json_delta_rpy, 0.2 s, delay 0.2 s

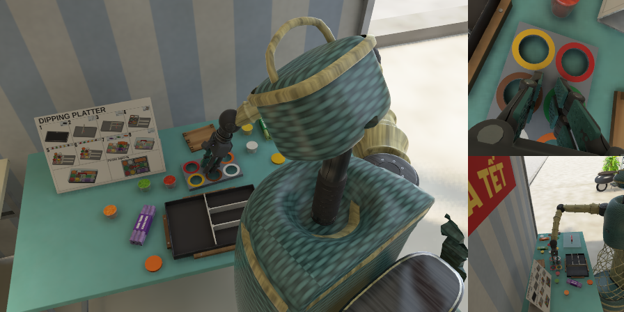R 729 -164 832, 13 41 -90, 96 -30 0, 21. Base. Camera -192 350 2039, 55 -38 -74, -60 -80 -3

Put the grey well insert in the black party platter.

{"arm": {"position": {"x": -3.5, "y": 2.2, "z": 33.3}, "rotation": {"roll": -0.3, "pitch": 0.2, "yaw": 1.5}, "grip": 0.00}}
